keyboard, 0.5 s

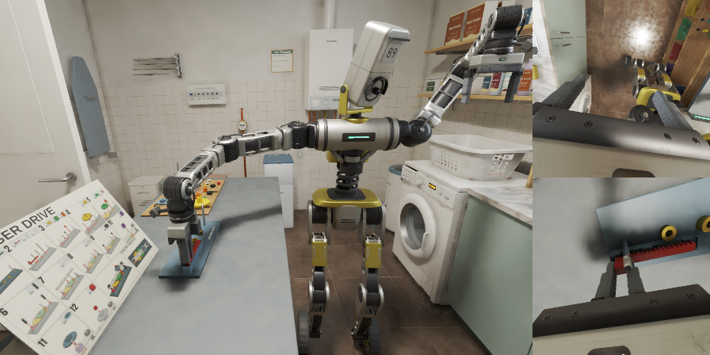R -241 443 634, 0 100 0, 3 0 100, 17. L 655 42 799, 0 100 0, -100 0 9, 110. Base. Camera 507, -1 32 95, 100 3 0

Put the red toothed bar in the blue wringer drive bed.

R> a2 f4 x17
